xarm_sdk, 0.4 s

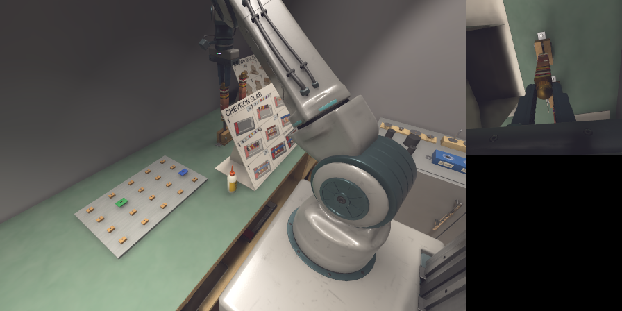R 597 -336 277, 0 -1 -100, 100 -7 0, 20. Base. Camera 82 300 562, 46 -63 -62, -80 -60 1
arm.set_servo_cartesian([596.8, -336.2, 276.9, 179.8, 0.4, 85.8])
arm.set_gripper_position(155)
base.move(0.0, 0.0, 0.0)

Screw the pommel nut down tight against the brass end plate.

arm.set_servo_cartesian([596.8, -334.8, 278.8, 179.7, -0.1, 34.7])
arm.set_gripper_position(81)
